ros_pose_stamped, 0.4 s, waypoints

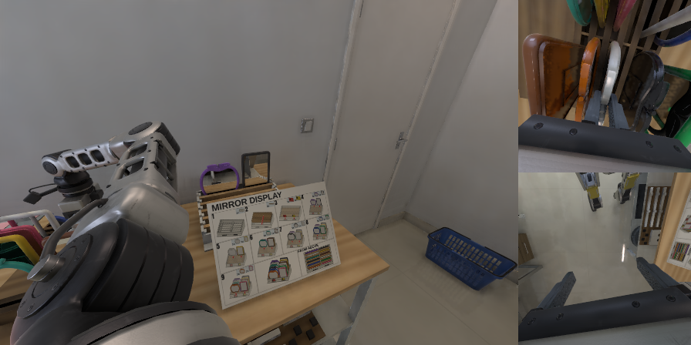R 323 -109 405, 0 0 -100, 0 100 0, 110. L -83 709 186, 0 -1 -100, 23 97 -1, 15. Base. Head 55 25. Camera 93 76 563, 52 74 -42, 82 -57 0
right_pose: {position: {x: 0.3231, y: -0.1094, z: 0.4046}, orientation: {x: 0.000, y: 1.000, z: 0.001, w: 0.000}}
right_gripper: {position: 0.1100}
left_pose: {position: {x: -0.0832, y: 0.7094, z: 0.1855}, orientation: {x: 0.116, y: 0.993, z: -0.003, w: 0.000}}
left_gripper: {position: 0.0151}
base: {forward: 0.0000, left: 0.0000, turn_left: 0.000}
head: {pan: 0.961, tilt: 0.436}

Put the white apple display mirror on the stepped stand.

right_pose: {position: {x: 0.3232, y: -0.1099, z: 0.4045}, orientation: {x: 0.000, y: 1.000, z: 0.001, w: 0.000}}
left_pose: {position: {x: -0.0855, y: 0.6976, z: 0.3334}, orientation: {x: 0.115, y: 0.993, z: 0.037, w: 0.007}}
left_gripper: {position: 0.0000}
base: {forward: 0.0001, left: 0.0000, turn_left: 0.000}
